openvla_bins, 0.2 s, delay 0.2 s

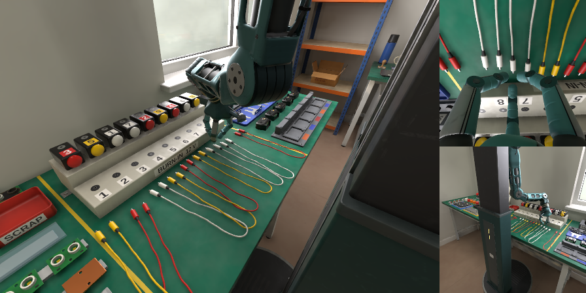R -16 -39 732, -12 76 64, -93 14 -34, 18, tips 0 -18 152, 15 9 152, -15 9 152. Base. Camera 442, 2 -82 -58

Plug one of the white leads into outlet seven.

128 134 131 130 127 129 32 128 128 128 128 128 128 128 128 128 128 128 128
